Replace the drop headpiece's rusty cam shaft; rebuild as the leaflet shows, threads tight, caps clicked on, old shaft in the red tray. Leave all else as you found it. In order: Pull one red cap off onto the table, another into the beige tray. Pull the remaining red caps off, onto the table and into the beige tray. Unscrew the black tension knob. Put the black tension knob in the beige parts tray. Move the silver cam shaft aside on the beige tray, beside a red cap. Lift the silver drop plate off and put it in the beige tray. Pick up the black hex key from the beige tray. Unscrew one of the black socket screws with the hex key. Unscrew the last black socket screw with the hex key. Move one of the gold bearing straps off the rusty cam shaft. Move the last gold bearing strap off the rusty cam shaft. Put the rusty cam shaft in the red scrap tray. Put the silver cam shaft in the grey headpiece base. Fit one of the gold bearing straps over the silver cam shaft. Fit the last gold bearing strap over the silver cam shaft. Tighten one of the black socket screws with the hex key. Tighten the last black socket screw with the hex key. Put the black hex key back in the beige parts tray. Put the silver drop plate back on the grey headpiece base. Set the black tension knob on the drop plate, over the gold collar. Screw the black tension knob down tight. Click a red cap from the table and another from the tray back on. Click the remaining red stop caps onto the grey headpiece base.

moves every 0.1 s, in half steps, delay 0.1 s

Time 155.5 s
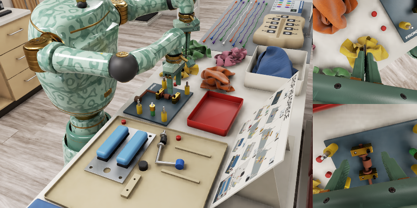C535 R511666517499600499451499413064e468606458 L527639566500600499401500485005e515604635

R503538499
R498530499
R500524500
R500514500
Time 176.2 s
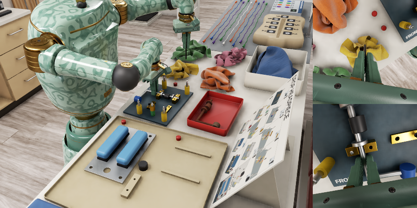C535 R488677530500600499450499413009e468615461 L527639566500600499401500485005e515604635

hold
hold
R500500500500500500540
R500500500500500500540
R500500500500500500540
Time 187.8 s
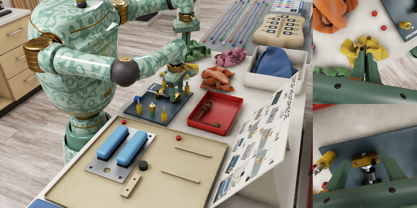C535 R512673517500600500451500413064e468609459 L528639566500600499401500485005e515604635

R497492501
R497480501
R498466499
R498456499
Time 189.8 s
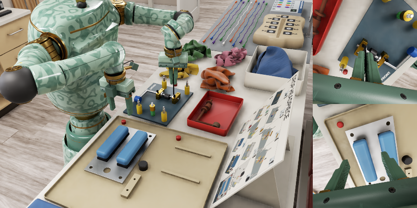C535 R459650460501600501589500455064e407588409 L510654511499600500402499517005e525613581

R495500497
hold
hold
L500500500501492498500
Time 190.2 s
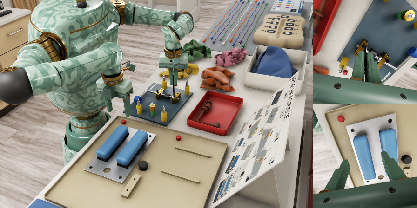C535 R459650459500600500590500456064e406588409 L510654511499600500401499517005e525613581

L501500503501480498500
L500500504500472500500
L501500505500470500500
L502502504501470498500
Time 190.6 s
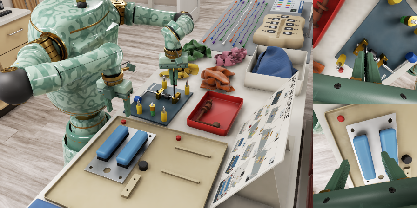C535 R459650459500600500590500456064e406588409 L510654511500600500400500499005e524615581

L502502504501472498500
L501502503500480500500
L499504502
L499506502500498500500
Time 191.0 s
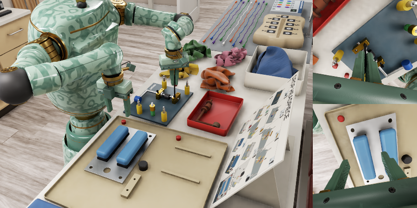C535 R458650459500600500590500456064e406588409 L511655512500600500401500485005e524616581

L499510502
L499512502
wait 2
L500502500
L500496500
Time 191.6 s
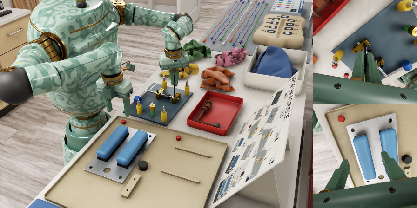C535 R458650459500600500590500456064e406588409 L511655512501600500401501484005e524616581

L499492497
L499490495
L499494495
hold
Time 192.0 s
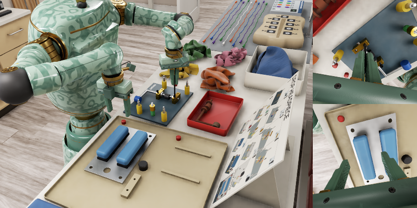C535 R458650459500600500590500456064e406588409 L511653511500600500401500484005e524615580

hold
hold
L499502506498496499500
L498504511498494499500
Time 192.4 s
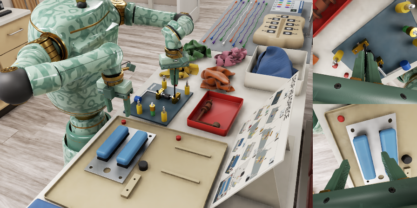C535 R459650459500600500590500456064e406588409 L511654511500600500401500484005e524615581

L498506508
L498506503
L500508500
L500508500
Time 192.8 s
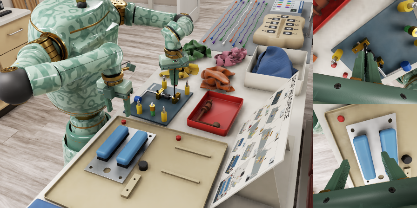C535 R458650459500600500590500456064e406588409 L510655512500600500402500482005e524617582

L500506500500500500500
hold
hold
L500500500500548500500
L499498502500596500500
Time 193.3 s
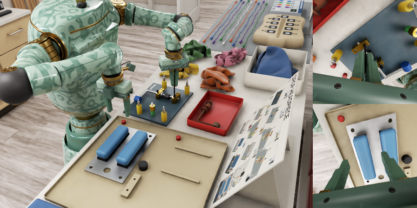C535 R458650459500600500590500456064e406588409 L510656512500600500401500486005e524616582

L499498502500614500500
L499498502500614500500
L499498502500616500500
L499498502500616500500
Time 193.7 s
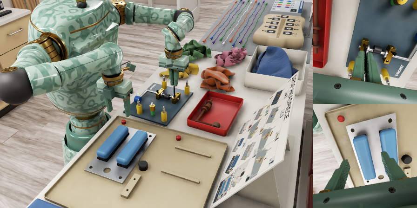C535 R459650459500600500590500456064e406588409 L510656512500600499423501564005e525609583

L499498502500616500500e502474501
L499498502502616501500
L498500503502618501500
L498500503500618500500
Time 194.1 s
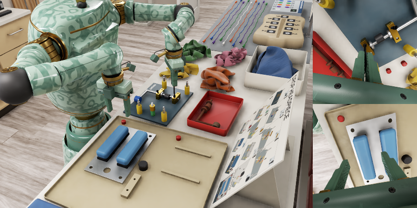C535 R459650459500600500590500456064e406588409 L511656512500600499499501600005e526603583

L500500504500616500500
L500500504502616501500
L500500504502616501500
L500500504503618499500
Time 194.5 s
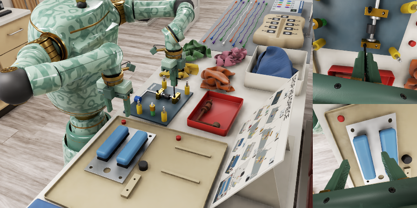C535 R458650459500600500590500456064e406588409 L511656512500600499575501566005e526597584

L500500504503616499500
L500500504503616499500
L500500504502616501500
L501500503502616501500
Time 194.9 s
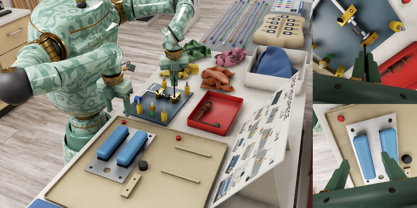C535 R458650459500600500590500456064e406588409 L510656512500600499599500486005e525592583

L501500503503618499500
L501500503501618498500e498488496
L501500503500616500500
L501500503502614501500
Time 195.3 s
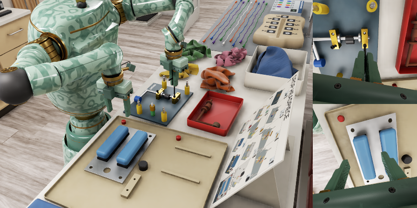C535 R458650459500600500590500456064e406588409 L510656512500600499553499415005e525589583

L501500503502616501500
L501500503503616499500
L501500503501616498500
L500500504500608500500
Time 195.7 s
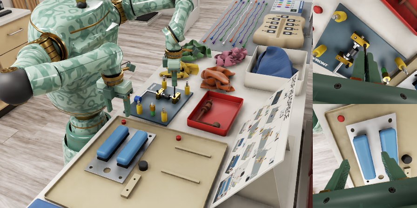C535 R458650459500600500590500456064e406588409 L511656512500600499471499404005e524585582

L501496503502570501500
L501490503503518499500
L500490504504454498500
L500494504504406498500
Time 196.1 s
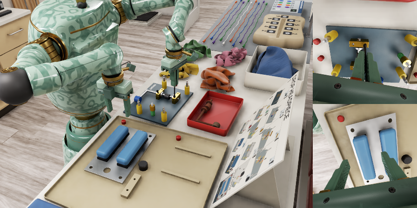C535 R459650459500600500590500456064e406588409 L511655512500600499440499420005e523584582

L498498499501386498500
L499498497499382497500
L499500502498380499500
L499498502498380499500
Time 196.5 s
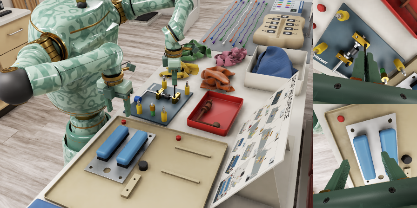C535 R459650459500600500590500456064e406588409 L511654512500600500519500402005e524586582

L499500502500380500500
L500500500501380498500
L499500502501380498500
L497498501501380498500
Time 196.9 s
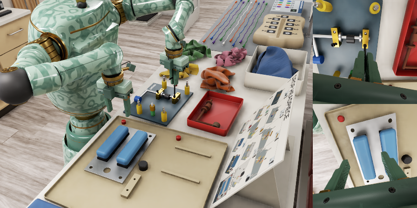C535 R459650459500600500590500456064e406588409 L511654512500600500588500452005e525590583

L497498501499380497500
L498500499499380497500
L500500500500380500500
L499500502500380500500e503532502
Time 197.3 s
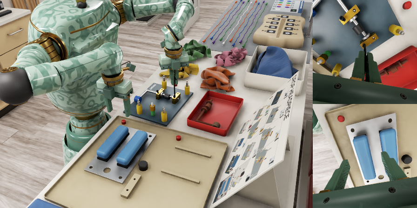C535 R459650459500600500590500456064e406588409 L511654512500600499592500538005e525595583

L499498502501382498500
L498498499501382498500
L498498499501380498500
L498500499501380498500
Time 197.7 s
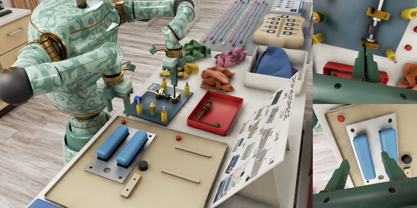C535 R459650459500600500590500456064e406588409 L511654512500600500530500595005e526601583

L500500500501380498500
L498500499500380500500
L498498499500380500500
L500498500501380498500
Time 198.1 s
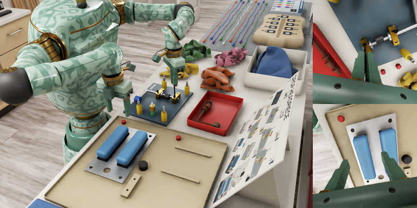C535 R459650459500600500590500456064e406588409 L511654512500600500444500583005e526607583

L499500502501380498500
L497500501501388498500
L498500499500428500500
L500500500
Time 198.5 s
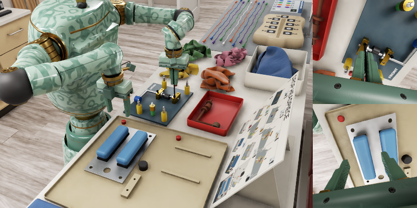C535 R459650459500600500590500456064e406588409 L510654512500600500401500515005e525612582

L499502502
L499502502
L500504500
L500506500
